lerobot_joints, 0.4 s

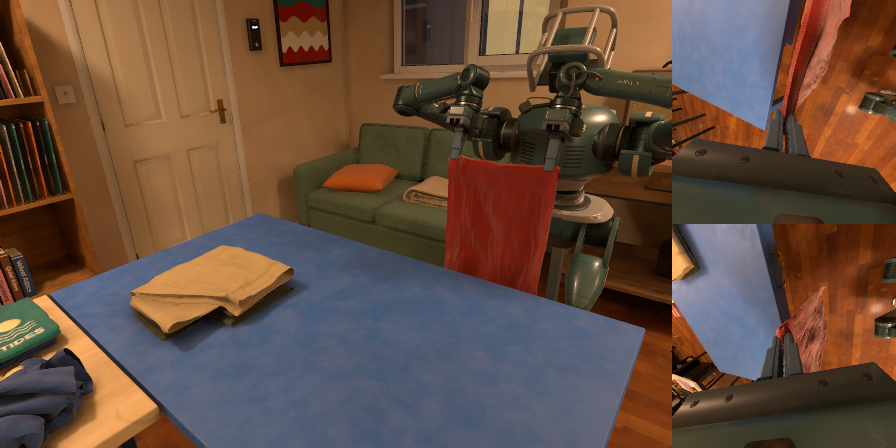R joints 122 41 -88 110 -83 94 -21, 450 -148 1035, 41 0 -91, -91 0 -41, 4. L joints 121 31 -87 106 97 -94 -14, 448 87 1034, 41 1 -91, -91 0 -41, 5. Torso joints 244. Base. Camera 1495 359 1311, -68 -63 -37, -66 75 -6
{"right_j1.pos": 121.6, "right_j2.pos": 41.5, "right_j3.pos": -88.1, "right_j4.pos": 109.8, "right_j5.pos": -82.7, "right_j6.pos": 94.5, "right_j7.pos": -21.4, "right_grip.pos": 4, "left_j1.pos": 121.0, "left_j2.pos": 30.8, "left_j3.pos": -87.4, "left_j4.pos": 106.0, "left_j5.pos": 97.0, "left_j6.pos": -94.5, "left_j7.pos": -14.5, "left_grip.pos": 5, "t1.pos": 244.3, "forward.pos": 0.0, "left.pos": 0.0, "turn_left.pos": 0.0}

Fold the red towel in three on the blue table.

{"right_j1.pos": 118.3, "right_j2.pos": 42.7, "right_j3.pos": -91.8, "right_j4.pos": 112.9, "right_j5.pos": -85.3, "right_j6.pos": 90.2, "right_j7.pos": -20.4, "right_grip.pos": 0, "left_j1.pos": 116.5, "left_j2.pos": 31.9, "left_j3.pos": -89.7, "left_j4.pos": 109.4, "left_j5.pos": 93.6, "left_j6.pos": -91.2, "left_j7.pos": -12.6, "left_grip.pos": 6, "t1.pos": 244.3, "forward.pos": 0.1, "left.pos": -0.1, "turn_left.pos": 0.0}
